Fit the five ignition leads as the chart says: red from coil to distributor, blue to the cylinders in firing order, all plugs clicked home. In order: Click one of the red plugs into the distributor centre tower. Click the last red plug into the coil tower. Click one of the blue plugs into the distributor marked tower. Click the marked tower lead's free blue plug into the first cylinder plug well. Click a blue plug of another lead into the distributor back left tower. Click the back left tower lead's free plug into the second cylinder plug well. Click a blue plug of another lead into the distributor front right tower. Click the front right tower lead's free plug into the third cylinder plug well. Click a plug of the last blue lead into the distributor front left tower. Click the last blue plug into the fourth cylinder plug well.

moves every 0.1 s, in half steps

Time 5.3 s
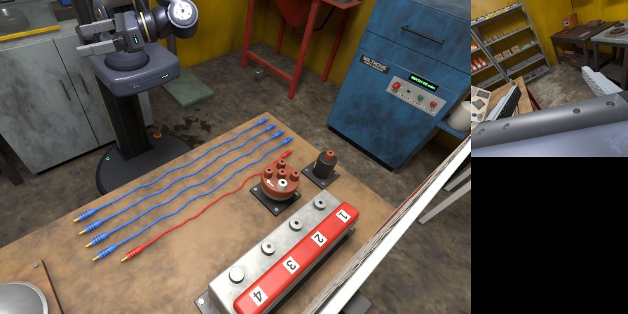C548 R418575398406513468468506595110e431512464

R497500501
B504498500
B516494500
B530489500
R503502492 B542484500
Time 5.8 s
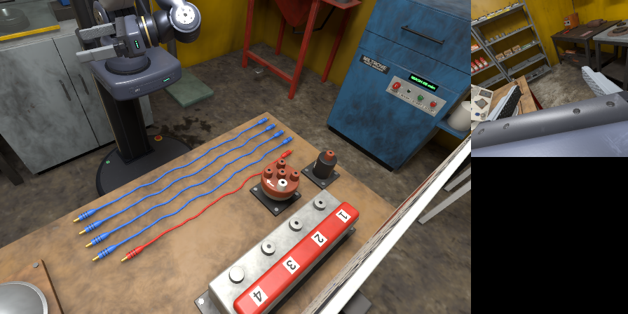C548 R421575390406513467468506595110e434512458

B549481500
B551480500
B548482500
B540485500
B528490500
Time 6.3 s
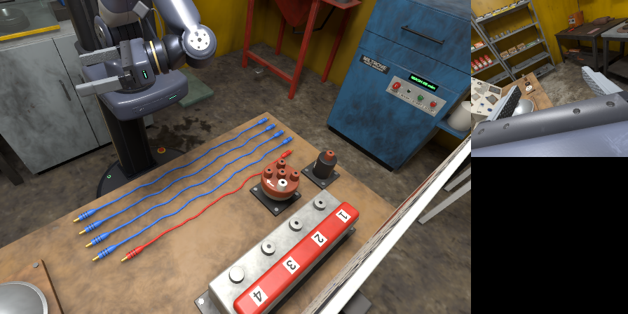C548 R431575364406513468468505595110e443512432

B513495500
hold
hold
hold
hold
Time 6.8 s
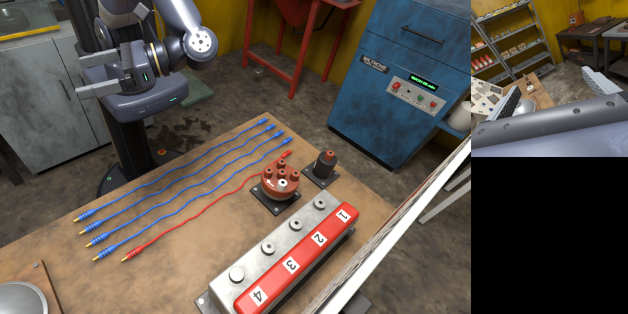C548 R431575363406513468468506595110e444512429

hold
hold
R497502501
R497510501e500510500
R500520500e500522500
R500532500e500534500
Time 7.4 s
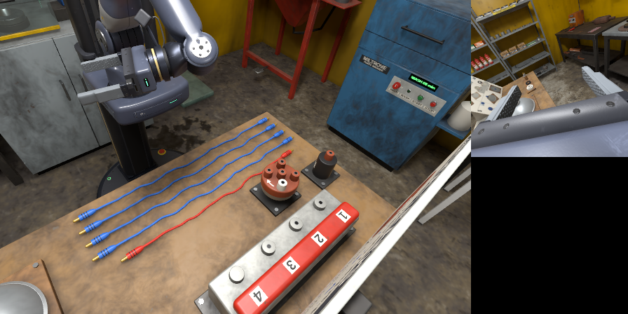C548 R431579363406513468468506595110e444514429

R499544502e501540498
R497550501e503544495
R498548499e502542497
R497542501e501540498
R499536502e499538502
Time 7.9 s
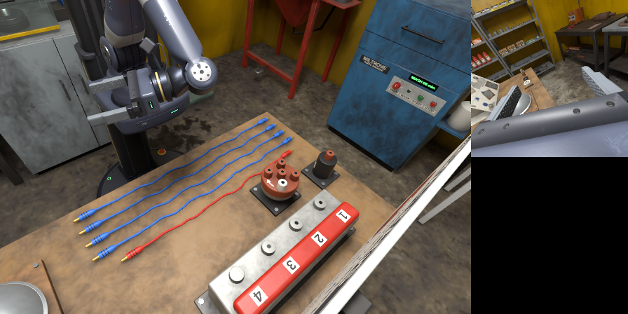C548 R431592363406513468468506595110e445526428

R499536502e499538502
R500538500e500540500
R498540499e500540500
R497540501e500540500
R497538501e499538502
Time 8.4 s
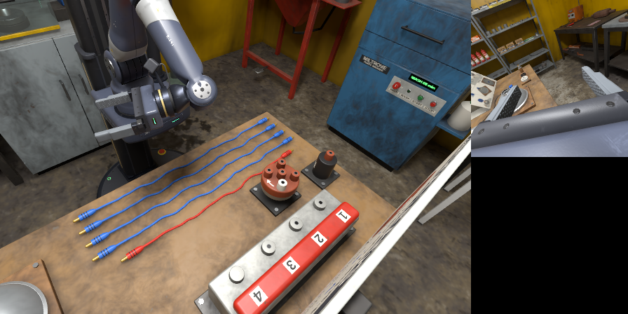C548 R431602363406513468468506595110e445537428

R499538502e500540500
R500538500e499540502
R500538500e499540502
R497536501e499540502
R497530501e495538504
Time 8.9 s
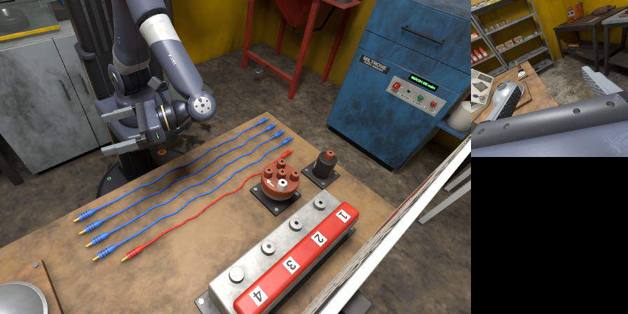C548 R431613363406513468468506595110e445548428

R497518501e494528506
hold
hold
R500502500
hold
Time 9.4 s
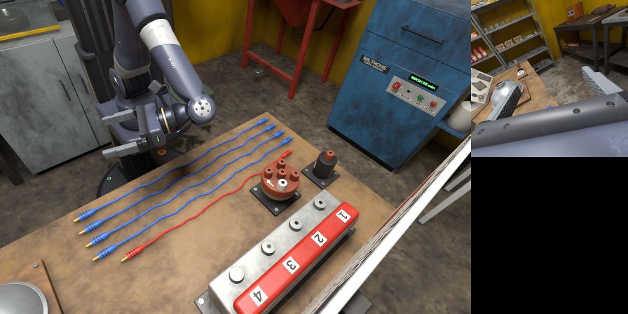C548 R431615363406513468468506595110e444551429

hold
R505502503496498495460
R513502506492496490460
R517502506486494484460
R517504506481492478460
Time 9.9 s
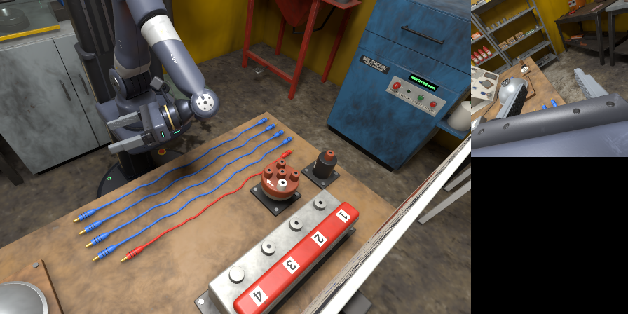C548 R434615364409519463466516592081e443550431

R521504508478492472460
R522504509479492470460
R522506509480492468466
R525506509480494468500
R527506510481496467500
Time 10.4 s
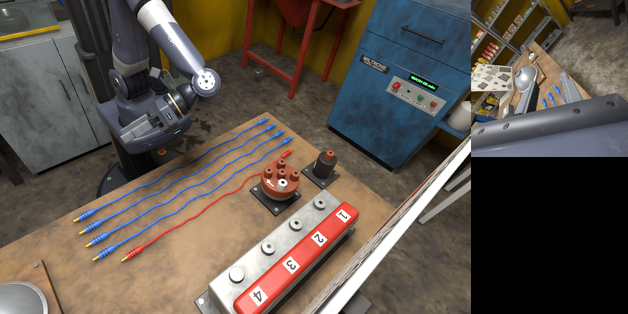C548 R441617366420535451468544584036e438547439

R529506511484496466500
R529506511484496466500
R530506509484498466500
R531506510486500463500
R532506513487500464500
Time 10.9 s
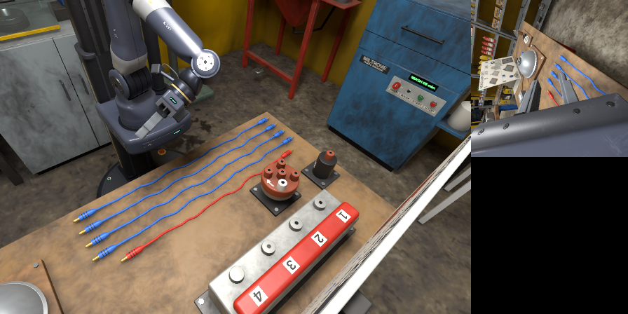C548 R450618369436551443485565575034e432545446

R532506513489502465500
R533508511490502463500
R536508511491504461500
R535508512496506462500
R535506512496506462500
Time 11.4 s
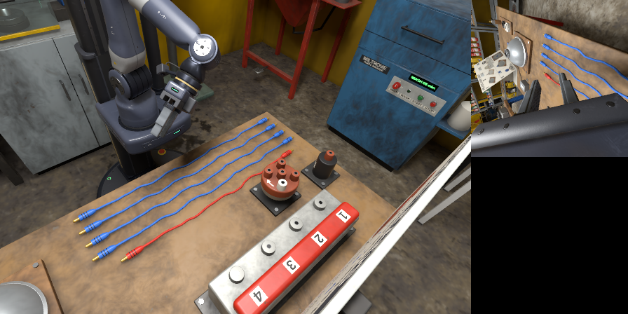C548 R460620373454566440512571569034e426544451

R535506512496508462500
R536508513499510464500
R538508512502510463500
R538508512502512463500
R538506512503514464500
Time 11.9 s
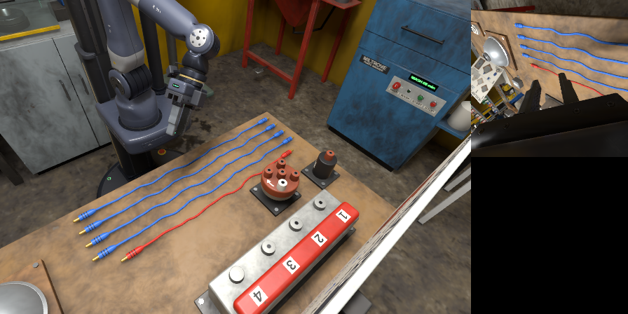C548 R470622376474578443543562566034e422544454

R539508513505514465500
R536508513508516465500
R536508513510518466500
R539508513509520468500
R539508513509522470500
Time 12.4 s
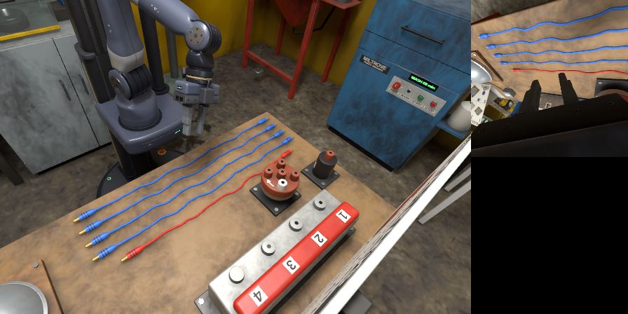C548 R481625380491587452570540559034e422544454

R536508513511522471500
R536510513513524472500
R539508513514524474500
R539508513513526475500
R538508512514528478500
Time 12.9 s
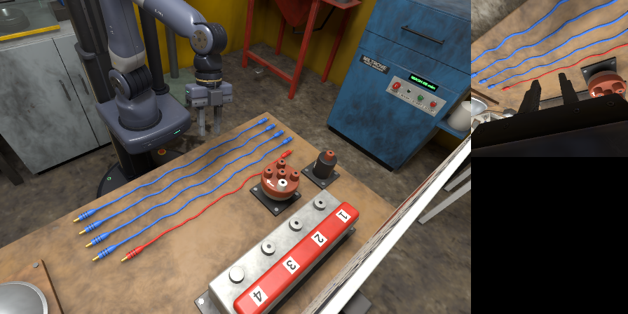C548 R492627383504593463589513543034e425544452

R539508513514528478500
R538510514513530480500
R536510513513530480500
R536508513510530480500
R536508513510532480500
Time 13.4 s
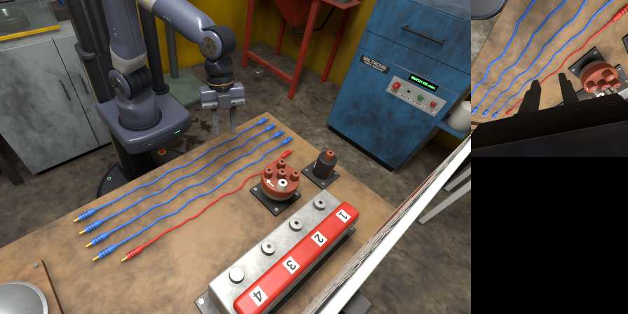C548 R503630387513595472598491516034e430544449

R538510514510532480500
R538510512510530480500
R538508512510530480500
R536508513511532479500
R536508513509530478500
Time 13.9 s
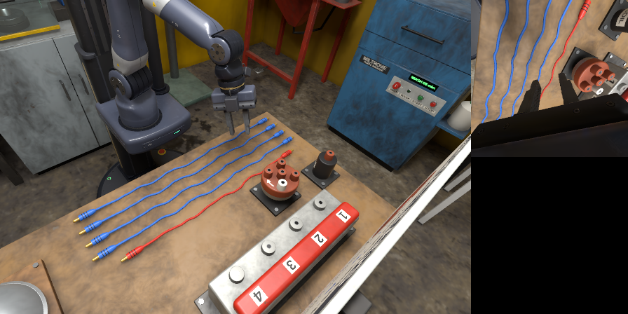C548 R513633391524594476595472485034e434545447

R535510512510528476500
R535510512512528477500
R533510511514528478500
R533510511515526476500
R533508511516524475500
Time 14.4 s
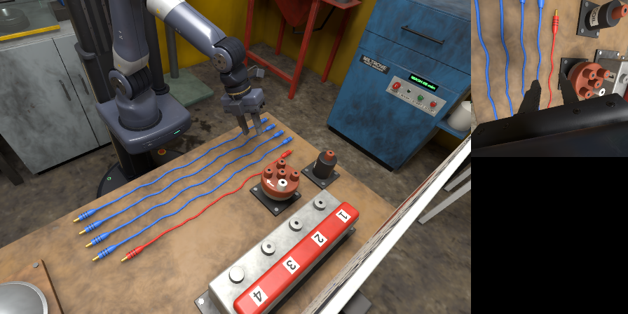C548 R523636394538590479579456457034e436546446

R533508511516522475500
R531510510519522474500
R530510512522520476500
R529508511524520477500
R530508509525518475500
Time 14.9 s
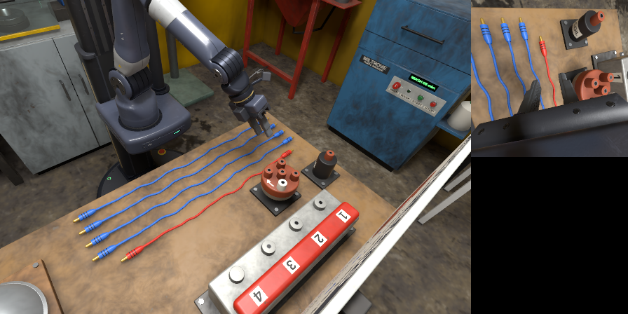C548 R532638397555582487557451434034e439546444

R528510508527516477500
R525510509529516480500
R525508509531514481500
R525508509531512481500
R522508507532510482500
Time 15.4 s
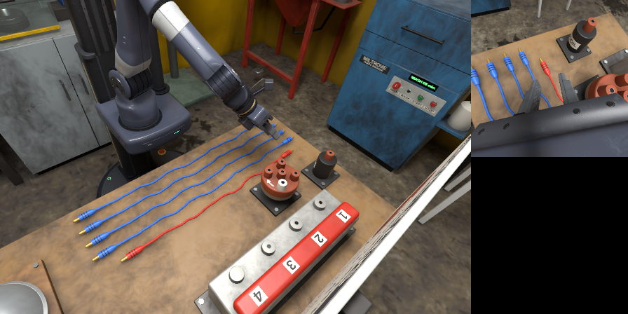C548 R540641399569573501539464415034e444548439

R519508507534510484500
R517508506536510485500
R516508505536508487500
R512510503535506489500
R508510503533504492500
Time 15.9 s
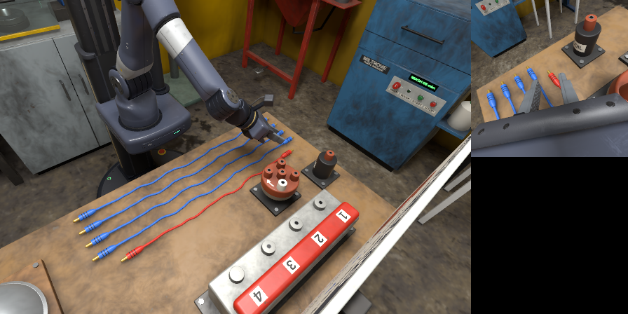C548 R544645401577561518529491405034e450552431

R505508503525502494500
R503506502517502496500
R502504501
hold
hold
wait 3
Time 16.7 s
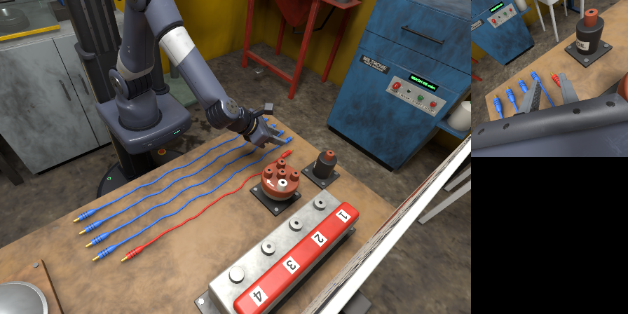C548 R545646401579557523528500404034e453554428

R496498502
hold
R497498501
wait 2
R503508499
R510520499
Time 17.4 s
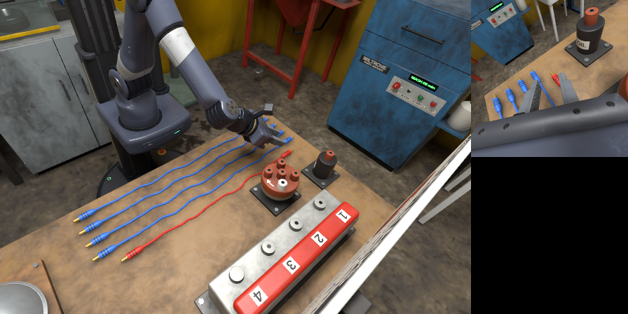C548 R546647401578557523528500404034e453555427

R518532497
R522540495
R522544495500502500500
R521542497
R519538500
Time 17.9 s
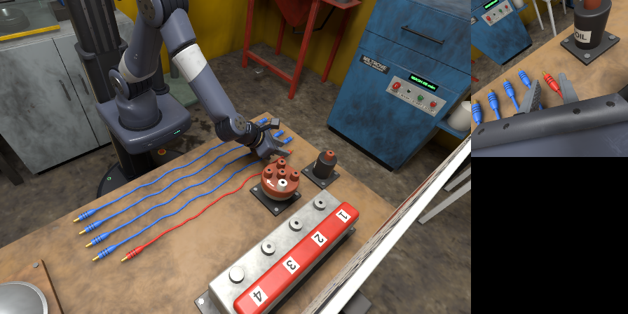C548 R552659400579558523528500404034e462561422

R518530502
R513518501
R506512501
R502504501
hold
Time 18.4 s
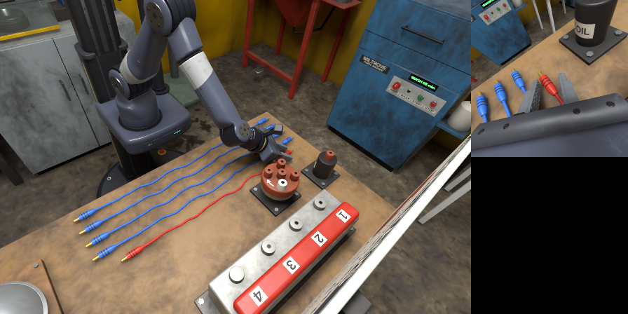C548 R555663401579557523528500404034e466564420

hold
R497498501500500500466
hold
hold
hold
hold
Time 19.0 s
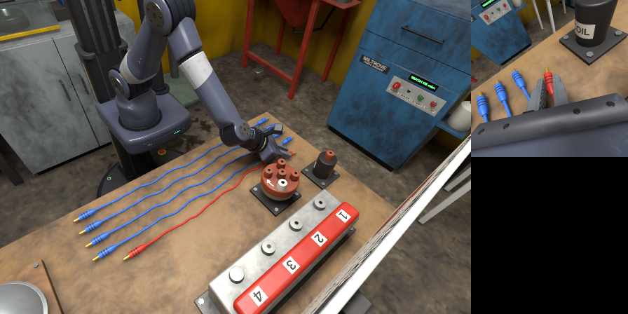C548 R555663401579557523528500404015e466564420

hold
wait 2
R497480501
R497460501497500498500
R497450501488498497500
R497450498479496496500
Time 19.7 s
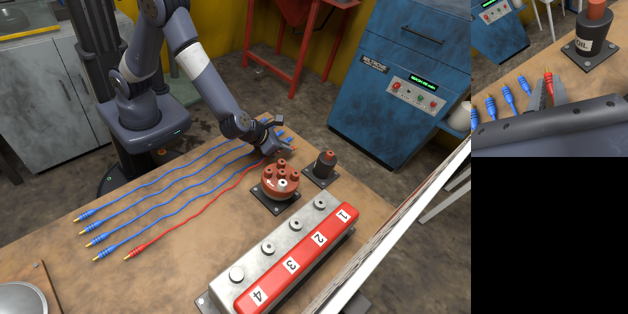C548 R555655401579558520529493404014e462561423

R494450494470494495500
R491452492465494495500
R490454489464494497500
R491458487463494498500
R491462485463494498500
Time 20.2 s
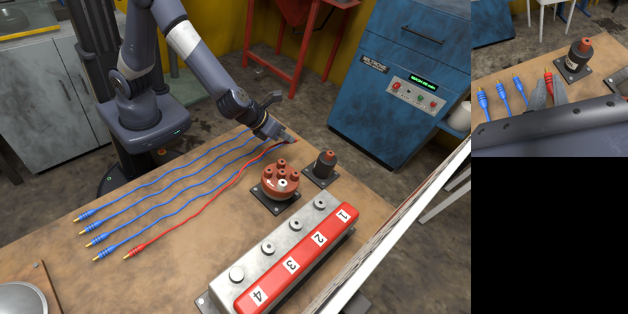C548 R553643398580559505533462414014e454554431

R489464484462492500500
R488466481463492503500
R487468480464492505500
R486470477464492505500
R486472477465492507500
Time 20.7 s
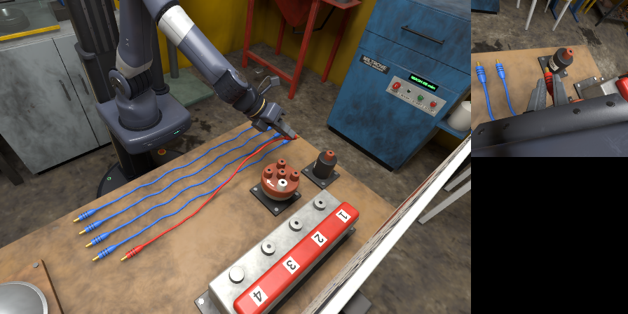C548 R550634392578561490542436435014e447550437

R486476477466492509500
R487476475465492511500
R485478474464492513500
R485480474465492514500
R485480474467492515500
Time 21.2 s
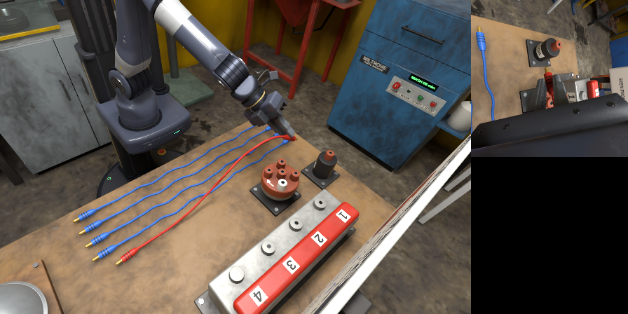C548 R546628385572564475554425462014e443548440

R485482474468490518500
R485484474469490519500
R485486474470490521500
R486486473472488522500
R486488473473488523500
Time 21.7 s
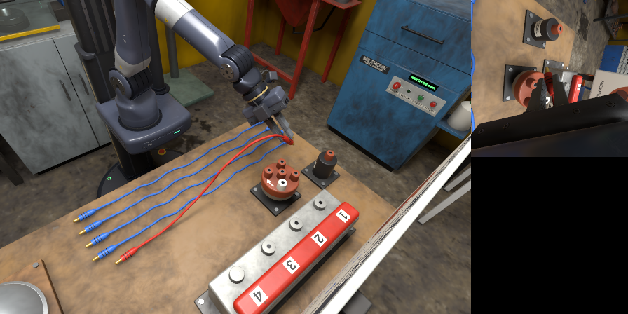C548 R543624378563569463571430490014e442548441

R486492473473488523500
R488492474474486526500
R488492474477486526500
R488494474479486527500
R490498475479486529500
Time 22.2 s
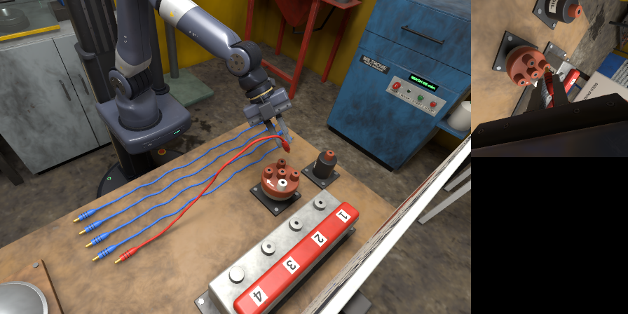C548 R540622371550574454586450514014e444548440

R492500479482486529500
R492502479484484530500
R495504478485482531500
R497506479488484530500
R497508482488484530500
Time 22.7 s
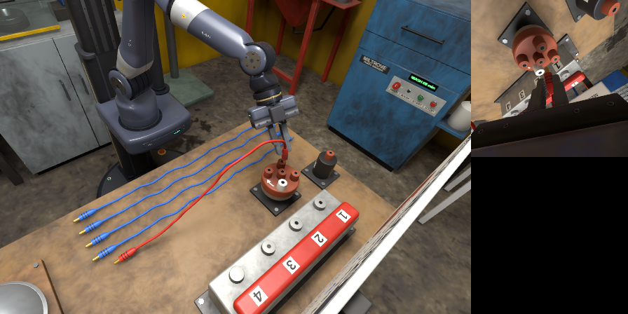C548 R539624365535579450592480533014e450551437

R498510485490484527500
R500512486494486520500
R501512487497492512500
R503512488499496506500
hold
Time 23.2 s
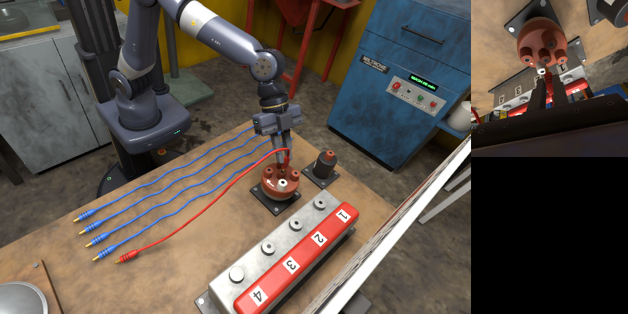C548 R540627361528582450591495541014e455554434

hold
hold
hold
hold
hold
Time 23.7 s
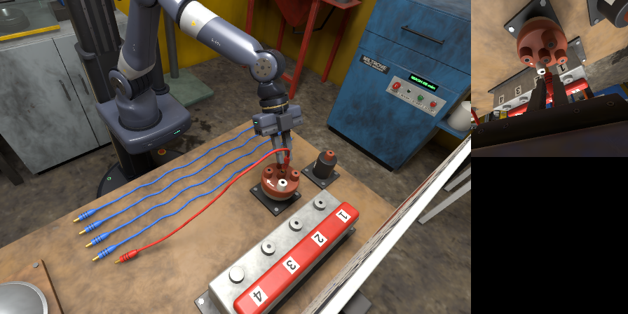C548 R540627361528582450591494541014e455554433

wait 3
R499502502
R500504504498500499500
R499504506
R497502508
R497504508499500502500
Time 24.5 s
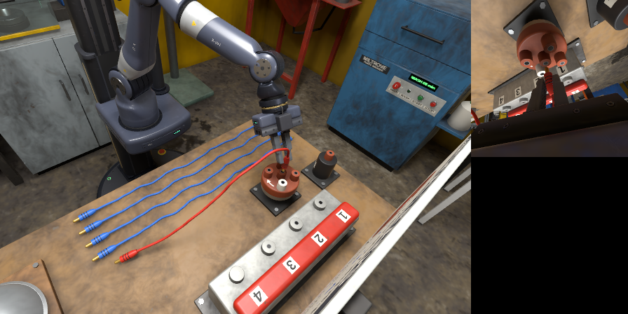C548 R540628362528581449591494541014e455553434

R499504506
R498506503
R497510501
R497510501
R498510499
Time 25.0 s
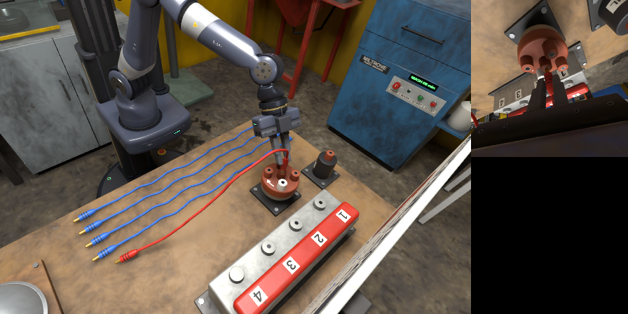C548 R540631363528581449591495541014e456554434

R498510499
R497512501
R497514501
R497514501500500500500
R497514501
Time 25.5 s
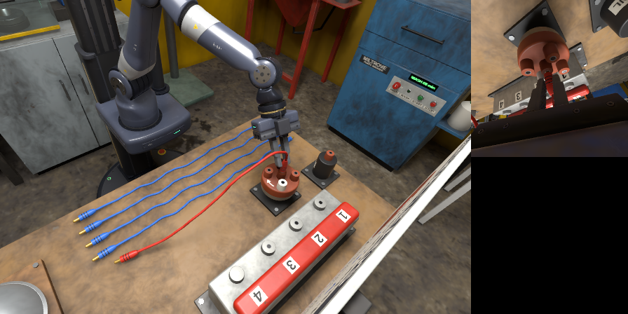C548 R540633363528581448591495542014e456554434

R497518501
R498522499
R498524499
R498528499
R497526501
